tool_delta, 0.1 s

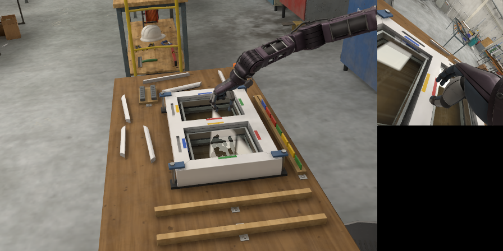R 87 709 1278, 0 100 0, -99 0 13, 33, tips 13 17 104, 20 62 105, 6 62 105, -8 34 55, -18 33 50. Base. Camera 1675, -3 52 85, 100 5 0

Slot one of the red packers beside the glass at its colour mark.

R497493500500500499498t500502500i500498500m500498500r500500499l500500500 B500500500
